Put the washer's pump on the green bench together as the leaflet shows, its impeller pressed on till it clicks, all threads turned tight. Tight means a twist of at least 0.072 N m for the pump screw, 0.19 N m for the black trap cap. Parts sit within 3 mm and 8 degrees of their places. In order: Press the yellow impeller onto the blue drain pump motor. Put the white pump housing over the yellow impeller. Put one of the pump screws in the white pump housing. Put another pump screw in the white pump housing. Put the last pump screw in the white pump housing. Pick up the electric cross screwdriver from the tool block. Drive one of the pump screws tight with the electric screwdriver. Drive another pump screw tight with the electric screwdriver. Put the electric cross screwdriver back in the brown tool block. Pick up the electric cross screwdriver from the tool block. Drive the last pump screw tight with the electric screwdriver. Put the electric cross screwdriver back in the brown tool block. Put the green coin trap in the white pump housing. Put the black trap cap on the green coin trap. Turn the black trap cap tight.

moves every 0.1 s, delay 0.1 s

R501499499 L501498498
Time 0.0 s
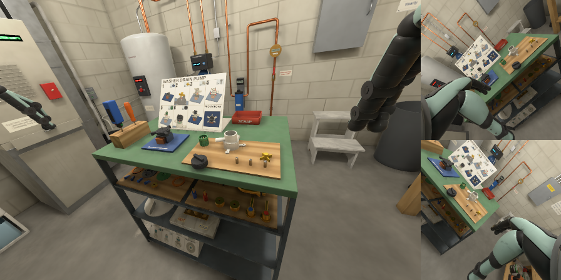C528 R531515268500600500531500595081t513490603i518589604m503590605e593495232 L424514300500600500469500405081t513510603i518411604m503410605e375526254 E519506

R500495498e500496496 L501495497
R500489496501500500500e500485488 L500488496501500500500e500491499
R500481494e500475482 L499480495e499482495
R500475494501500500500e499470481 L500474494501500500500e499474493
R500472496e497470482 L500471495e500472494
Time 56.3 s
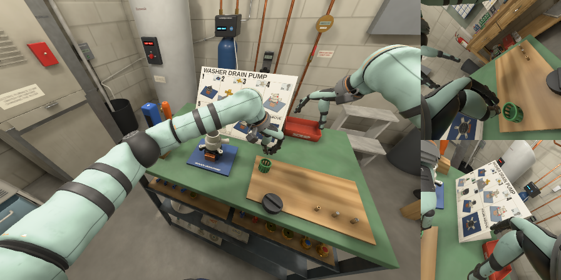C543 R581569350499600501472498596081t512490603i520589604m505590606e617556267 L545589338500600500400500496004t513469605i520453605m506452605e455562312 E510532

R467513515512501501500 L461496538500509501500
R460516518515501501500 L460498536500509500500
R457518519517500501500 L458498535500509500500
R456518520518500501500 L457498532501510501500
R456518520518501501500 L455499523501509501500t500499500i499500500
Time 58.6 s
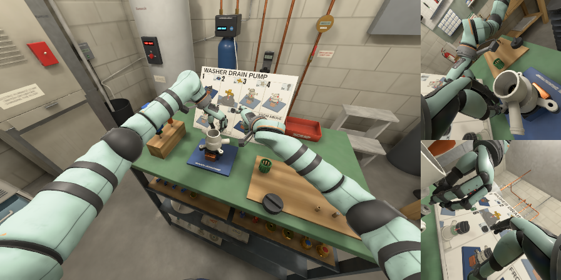C543 R534591376498580560475441577081t513489603i520589604m505590606e589587277 L507592365500600500403500524004t512469605i520453606m506452605e447560313 E510532

R493496503503490501500
R491495505504485501500
R490495506504483501500
R489495506505483502500
R489495506505482502500
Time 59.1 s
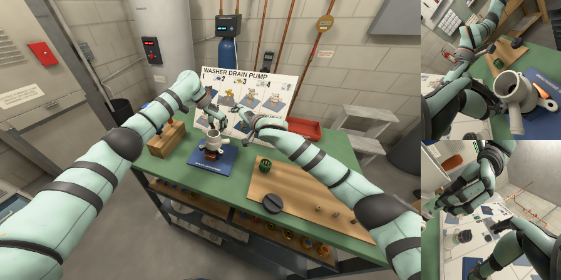C543 R529590379482576562459437566081t513489603i520589604m505590606e592579280 L507592365500600500403500524004t512469605i520453606m506452605e447560313 E510532

R488495505504482502500
R488495505504482502500
R491495506505483502500
R496493508505485502500
R494492507504484502500
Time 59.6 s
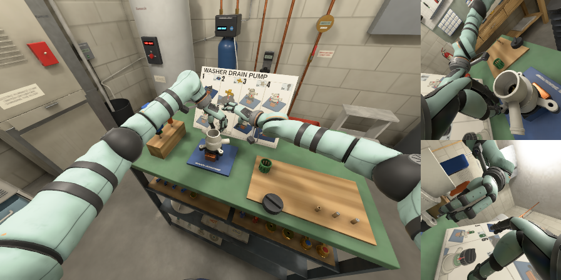C543 R523588384459569560444430543081t513489603i520589604m505590606e587551288 L507592365500600500403500524004t512469605i520453606m506452605e447560313 E510532

R491493506504483501500
R491496503503487500500
R495498499
hold
hold
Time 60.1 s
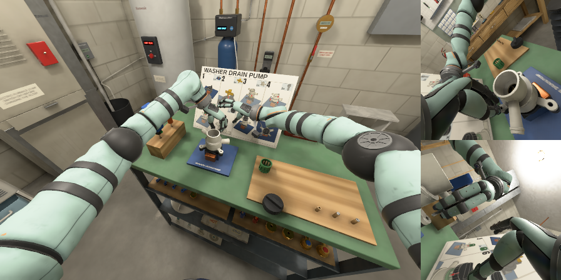C543 R519586387447566553437427527081t513489603i520589604m505590606e575550292 L507592365500600500403500524004t512469605i520453606m506452605e447560313 E510532

hold
hold
hold
R499499496
L500498498
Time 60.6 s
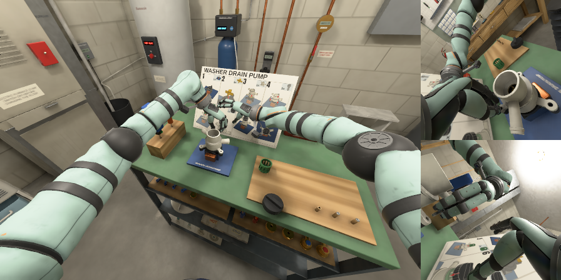C543 R519586386447566553437427527081t513489603i520589604m505590606e576550292 L507592365500600500403500524004t512469605i520453606m506452605e447560313 E510532

hold
hold
L501500498
L502501498
L501501498
L500501498
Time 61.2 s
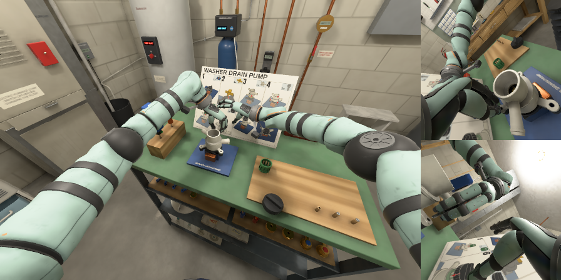C543 R519586386447566553437427527081t513489603i520589604m505590606e576550292 L508593365500600500403500524004t512469605i520453606m506452605e447560313 E510532

hold
hold
hold
L500499498
L500500498
L500501498
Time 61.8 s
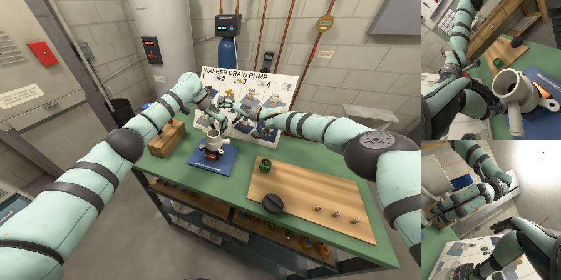C543 R519586386447566553437427527081t513489603i520589604m505590606e576550292 L508594365500600500403500524004t512469605i520453606m506452605e448561313 E510532

L499501498
hold
hold
hold
L500500498
L500502498
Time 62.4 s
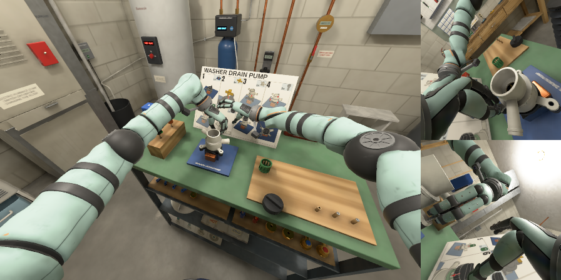C543 R519586386447566553437427527081t513489603i520589604m505590606e576550292 L508595365500600500403500524004t512469605i520453606m506452605e448561313 E510532

L500502498
L500501498
hold
Lt500501500i500499500m500499500
Lt500501500i500498500m500498500
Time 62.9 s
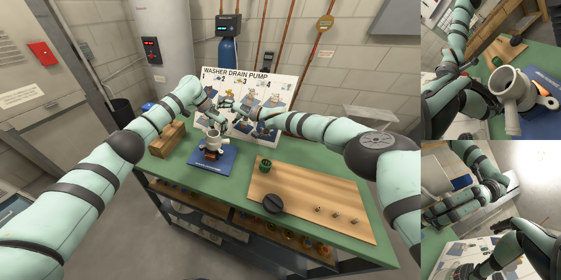C543 R519586386447566553437427527081t513489603i520589604m505590606e576550292 L508596365500600500403500524005t512470605i520452606m506452605e448562312 E510532

Lt500502500i500497500m500497500
Lt500503500i500497500m500497500
Lt500505500i500495500m500495500
Li500497500m500497500
Lt500502499
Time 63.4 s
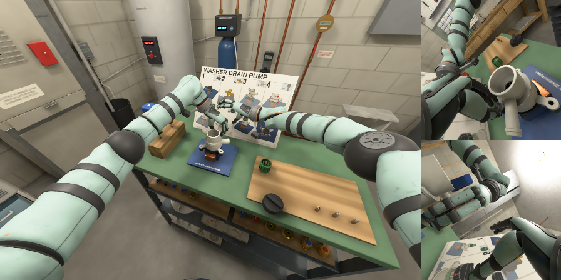C543 R519586386447566553437427527081t513489603i520589604m505590606e576550292 L508596365500600500403500524015t512474605i520447605m506447605e448562312 E510532

hold
L499497497
L499491497
L500485498
L500483498
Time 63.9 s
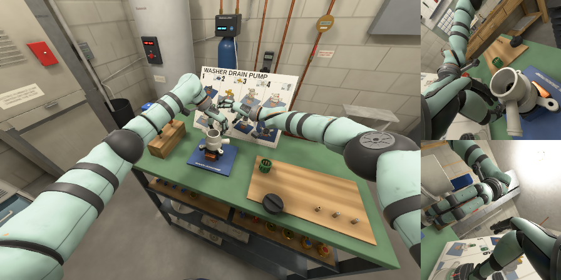C543 R519586386447566553437427527081t513489603i520589604m505590606e576550292 L508593365500600500403500524015t512475604i520447605m506447605e447560313 E510532

L500484498
L500490498
hold
hold
R507495489498501499500t500508502i500497501m500497500 L498490497500497498500t500503500i500497500m500497500
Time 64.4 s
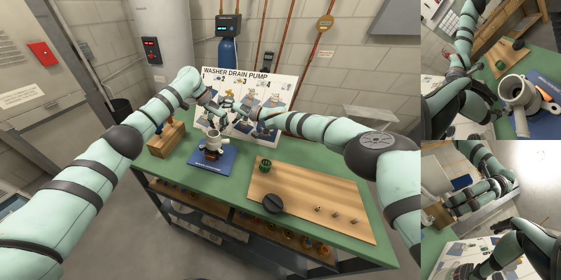C543 R519586386447566553437427527081t513489603i520589604m505590606e576550292 L508589365500600500403500524015t512475604i520447605m506447605e448558313 E510532

R516493479496503498500t500513502i500492501m500492500 L497482496501492496500t500508500i500491500m500491500
R524496468494505497500t500516501i500488501m500489500 L496481494501488495500t500514500i500486500m500486500
R531502460492506496500i500489500m500489500 L494483494501485493500t501517500i500483500m500483500
R533505456491506496500t500509500i500490500m500489500 L493484494502483492500t501519500i500482500m500482500
R533506456490507496500t500510500i500490500m500488500 L492485493502483492500t500518501i500483500m500482500
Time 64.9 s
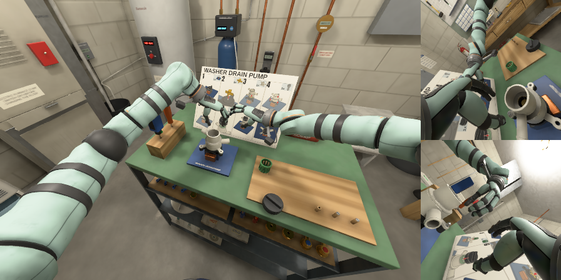C543 R533587369456575550437435542056t513506605i520574606m505576606e602541280 L506580363510599504400510500052t513492604i520428606m506428605e433561312 E510532

R533506457490507495500t500513500i500490500m500488500 L491487492501484492500t500517499i500483499m500482500
R533507457490507495500t500512500i500490500m500488500 L489489491501484492500t500512498
R533508457490507495500t500511500i500488500m500487500 L487491489501484492500
R532507457490506496500t500501499i500498499m500498499 L487494488502484492500
R531507457490506496500t501508498i499494499m500495498 L486498488502484492500
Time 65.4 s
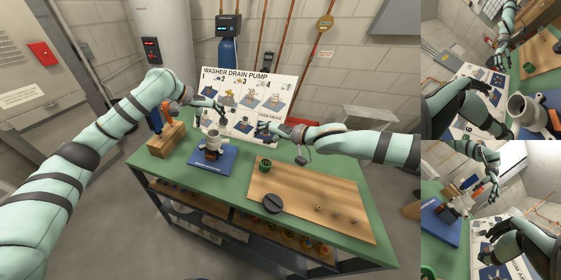C543 R552591346470586541439449561025t513521605i520559606m505559606e622539260 L500575359522597512408525470081t513510603i520411604m506410606e415566306 E510532

R531508457489507495500t500503500i500495500m500495500 L486500489501483492500
R531508457489507495500t500505499i500495499m500496499 L487503489501483492500
R532508458490507495500t501511497i499494498m500494498 L487506489502484492500
R532507458490507495500t500498500i500499500m501500500 L488509490502484492500
R531507458490507495500t500503499i500498500m500498500 L490510491501484493500
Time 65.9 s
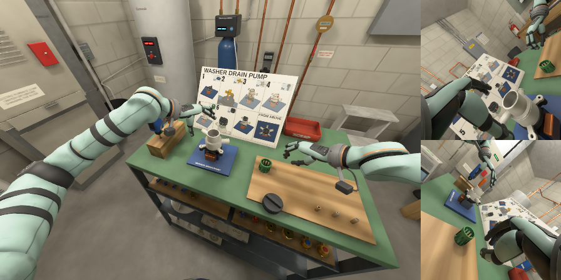C543 R571596323483594528445467577011t513530603i519553604m505553604e630531239 L493578354531592524428540444081t513511603i520411604m506410606e402573297 E510532

R532508458490508495500t499495502i501502501m500501502 L491511491501484493500
R532508458489508495500t500501500i500501500m500499500 L492512491502483493500
R532508458489507495500t501509498i499497499m500496499 L492513492502483492500
R532507459490507495500t500498501i500500501m500500501 L493513493502484492500
R532507459490507495500m500501501 L494513493502484493500
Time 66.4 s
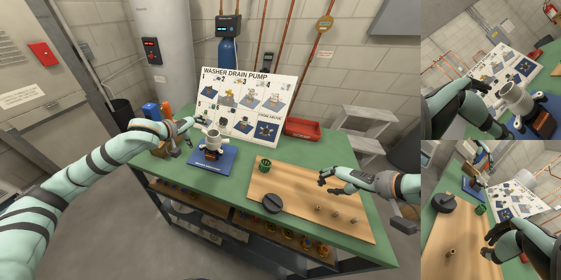C543 R589600300494599512455486588008t513531603i519552604m505552604e633529216 L489585350535586537455550426081t513511603i520411604m506410606e399586288 E510532

R532508461490507495500 L494514493502483493500
R525509469492505496500 L493514493502483493500
R516509479495503498500 L493514494501483493500
R508506489497502499500 L494515494501483493500
L495515494502483493500
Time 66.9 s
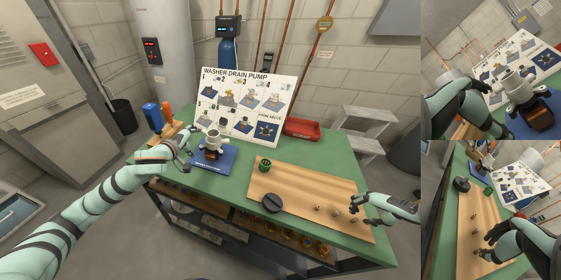C543 R601605286499600501463499593016t513525605i520554606m505554605e631530202 L485593348533580551489556418081t513511603i520411604m506410606e407605278 E510532

R500499499 L495514494502484493500
L495513494502486494500
L497507496501491496500
L499502498
L499500499
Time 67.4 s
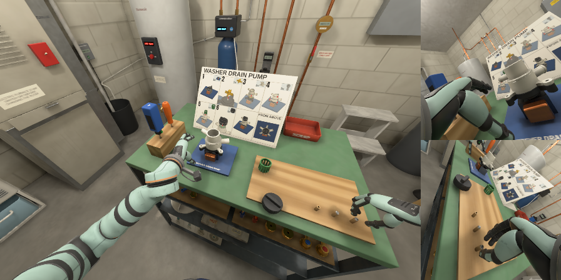C543 R601605286500600500463499593016t513525605i520554606m505554605e631530202 L483598346529576559511558419081t513511603i520411604m506410606e415615270 E510532

hold
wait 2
R499498500
R499498501 L499499500
hold
hold
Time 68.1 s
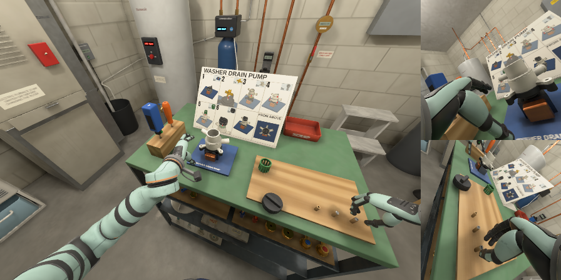C543 R601605287500600500463499593016t513525605i520554606m505554605e631529203 L483599346529576558511558419081t513511603i520411604m506410606e415615270 E510532

hold
L499498499
hold
R499498499
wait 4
R499504499
R499509499499500499500
R499509499
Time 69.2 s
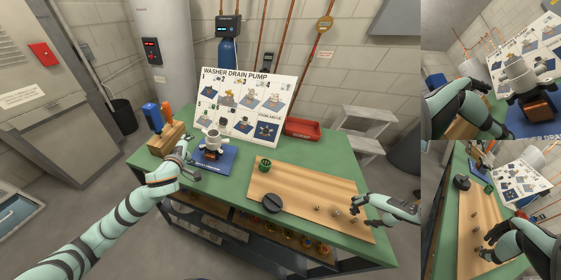C543 R601607287500600500463500593016t513525605i520554606m505554605e631529204 L483599346529576558511558419081t513511603i520411604m506410606e415615270 E510532

R498506500
R499502499
hold
hold
Rt500504500i500496500m500497500
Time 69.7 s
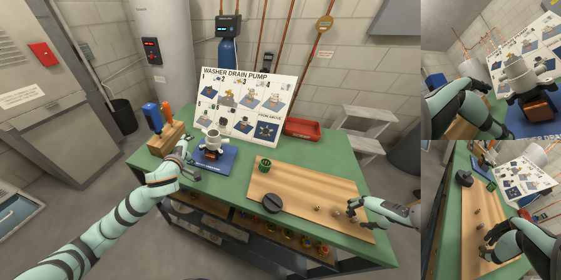C543 R601610286500600500463501593016t513525605i520554606m505554605e632530205 L483599346529576558511558419081t513511603i520411604m506410606e415615270 E510532

Rt500506500i500494500m500495500
Rt500504500i500496500m500497500
Rt500505499i500497499m500498499
Rt500501500m500498500
Rt500501500
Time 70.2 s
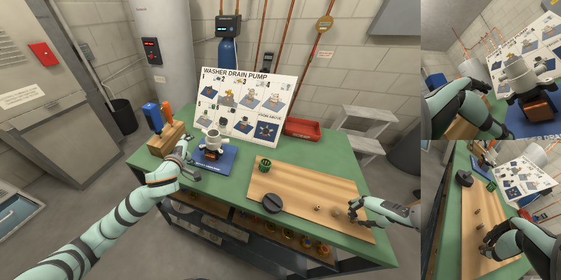C543 R601610286500600500463501593006t513531604i520549605m505549605e632530205 L483599346529576558511558419081t513511603i520411604m506410606e415615270 E510532

Rt500502499i500498499m500499499
Rt500503499m500499499
Rt500503499i500498500
R499496500
R499493500
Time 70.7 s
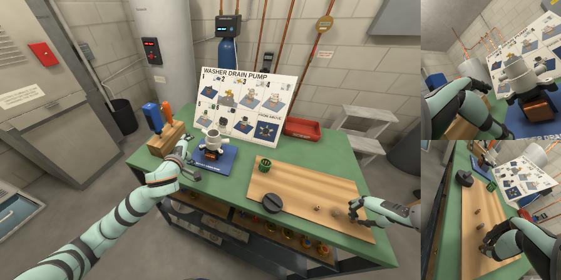C543 R601609287500600499463501593004t513532604i520547605m505548605e632530205 L483599346529576558511558419081t513511603i520411604m506410606e415615270 E510532

R499491499
R499490499
R499487499
R499486499
R499491499
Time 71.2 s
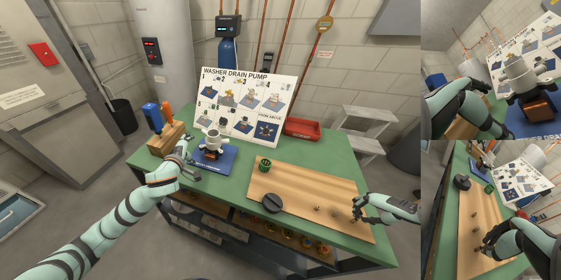C543 R601604287501600500463501593003t513532604i520547605m505548605e631529202 L483599346529576558511558419081t513511603i520411604m506410606e415615270 E510532

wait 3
R499498499
hold
hold
Ri499498500m500499500
hold
Ri499498499
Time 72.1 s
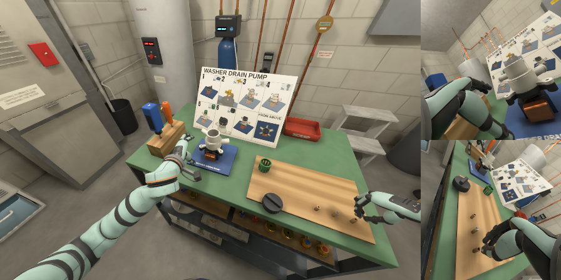C543 R601603287500600500463501593003t513532604i520547605m505548605e631529202 L483599346529576558511558419081t513511603i520411604m506410606e415615270 E510532

Rt501502500
Rt501501500
Ri500499500
hold
Rt500501500
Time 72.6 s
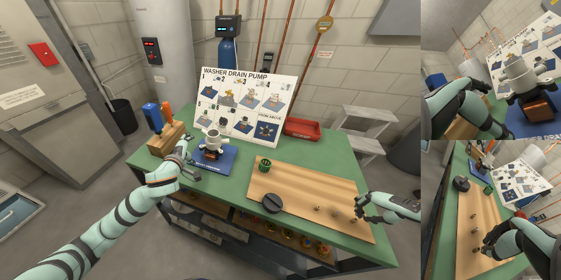C543 R601603287500600500463501593003t513531604i520547605m505548605e631529202 L483599346529576558511558419081t513511603i520411604m506410606e415615270 E510532

Ri500499500
hold
Rt500501500
hold
Ri500500499m500501500
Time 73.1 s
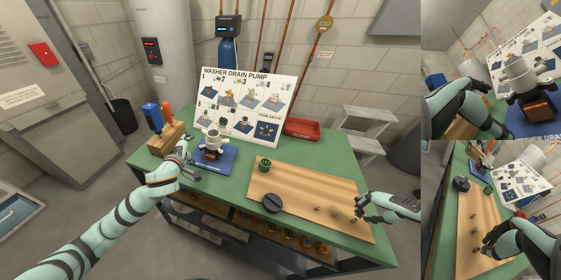C543 R601603287500600500463501593004t513531605i520547606m505548605e631529202 L483599346529576558511558419081t513511603i520411604m506410606e415615270 E510532

hold
hold
hold
hold
hold
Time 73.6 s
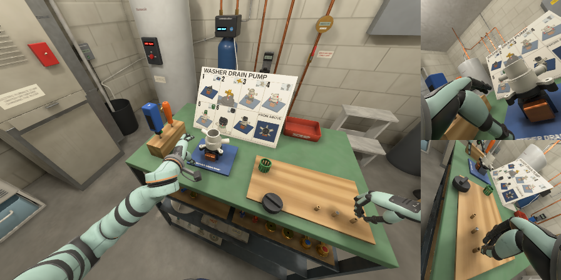C543 R601603286500600500463501593004t513531605i520547605m505549605e631529202 L483599346529576558511558419081t513511603i520411604m506410606e415615270 E510532

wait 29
R490495505500504500500
R479492512500508500500
R469491518500512500500
R463492521501516500500
R461492523501518500500
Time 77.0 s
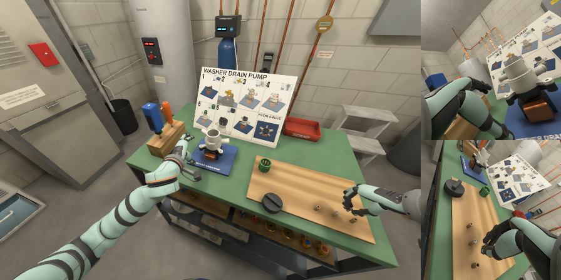C543 R591601293501600499476501597004t513531605i520547605m505549605e632528216 L483599346529576559511558419081t513511603i520411604m506410606e415615270 E510532

R461492523501518500500e494494561
R460492523501518500500e487491565
R460492522501518501500 Le498498502
R461493522501517501500
R461493522500517500500
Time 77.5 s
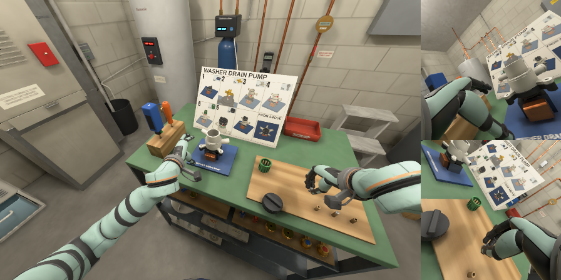C543 R569598306500600500510500599004t513531605i520547605m505549605e624524250 L483599346529576559511558419081t513511603i520411604m506410606e414614270 E510532

R461494522500518500500
R461493523501518500500
R461493522501517500500
R461493522501517500500
R461493522501517500500
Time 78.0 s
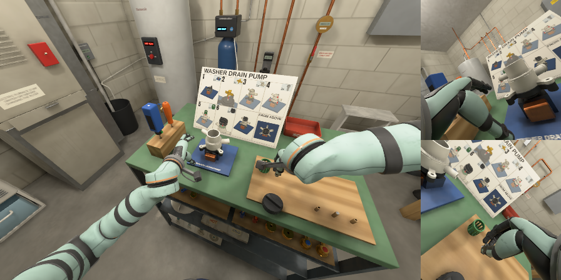C543 R548595319500600499543500590004t513531605i520547605m505549605e599519276 L483599346529576558511558419081t513511603i520411604m506410606e415614270 E510532

R461493522500517500500
R462493522500517500500
R462493522501517500500
R462493522501517500500
R463493522501517500500
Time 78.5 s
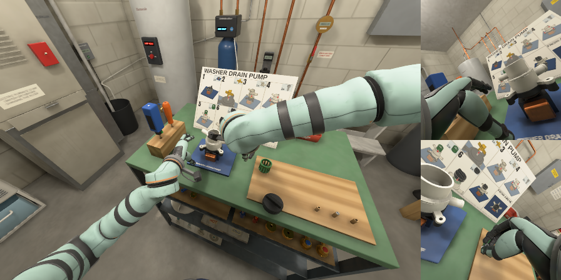C543 R527592333501600499570500571004t513531605i520547605m505549605e567516287 L483599346529576558511558419081t513511603i520411604m506410606e415614269 E510532

R464495522501516501500
R467497520501514501500
R478502513501509500500
R490507506501504500500
R498505501
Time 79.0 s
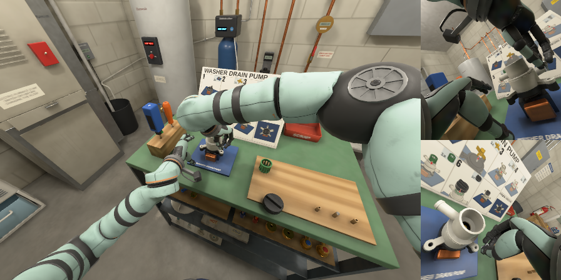C543 R510592343501600499586500551004t513531605i520547605m505549605e546524289 L483599346529576558511558419081t513511603i520411604m506410606e415614269 E510532

hold
hold
R501498499
hold
hold
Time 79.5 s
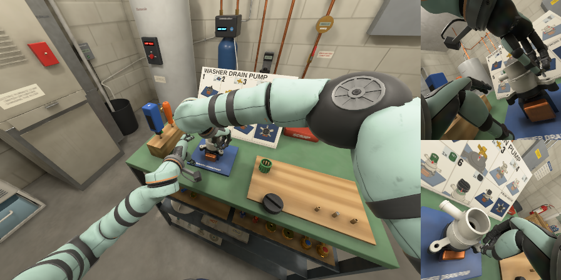C543 R509593343501600499586500551004t513531605i520547605m505549605e546524289 L483599346529576558511558419081t513511603i520411604m506410606e415614269 E510532

R502499499
R503499499
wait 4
R501498499
hold
hold
hold
